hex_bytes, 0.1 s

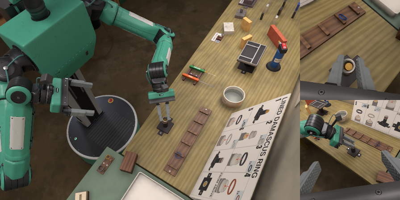R -274 606 434, 84 52 16, 20 -1 -98, 110. L -27 856 485, 7 71 -70, -99 0 -10, 23. Camera 939, -9 82 56, 99 11 0

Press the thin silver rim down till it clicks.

8007FC7FE8008008000007F480180A800800800CBA
